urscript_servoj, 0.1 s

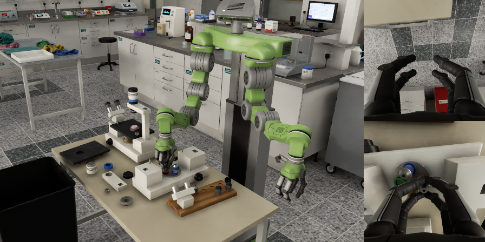R joints -29 17 25 74 112 157 144, 501 31 109, 0 0 -100, 100 -5 0, 0, tips 18 -4 145, 18 5 146, -18 4 146, -18 -5 145. L joints 61 -2 83 28 126 140 59, 313 605 177, 0 0 -100, -99 10 0, 35, tips 18 25 147, 18 -25 147, -18 -25 147, -18 25 147. Torso joints 655. Base. Camera 1370 1241 976, -57 -72 -39, -79 62 2
servoj([-0.4977, 0.2960, 0.4325, 1.2978, 1.9548, 2.7411, 2.5082]) # right
rq_move(255) # right
set_thumb([0.018, -0.004, 0.145]) # right
set_index([0.018, 0.005, 0.146]) # right
set_middle([-0.018, 0.004, 0.146]) # right
set_ring([-0.018, -0.005, 0.145]) # right
servoj([1.0565, -0.0305, 1.4474, 0.4902, 2.2002, 2.4488, 1.0379]) # left
rq_move(185) # left
set_thumb([0.018, 0.025, 0.147]) # left
set_index([0.018, -0.025, 0.147]) # left
set_middle([-0.018, -0.025, 0.147]) # left
set_ring([-0.018, 0.025, 0.147]) # left
set_torso([0.655])
set_base([0.000, 0.000, 0.0000])

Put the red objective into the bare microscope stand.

servoj([-0.4966, 0.2423, 0.5547, 1.2146, 1.9906, 2.6987, 1.9941]) # right
set_thumb([0.018, -0.001, 0.141]) # right
set_index([0.018, -0.005, 0.139]) # right
set_middle([-0.018, -0.005, 0.139]) # right
set_ring([-0.018, 0.005, 0.139]) # right
set_thumb([0.018, 0.025, 0.146]) # left
set_index([0.018, -0.025, 0.146]) # left
set_middle([-0.018, -0.025, 0.146]) # left
set_ring([-0.018, 0.025, 0.146]) # left
set_base([0.000, 0.000, 0.0002])
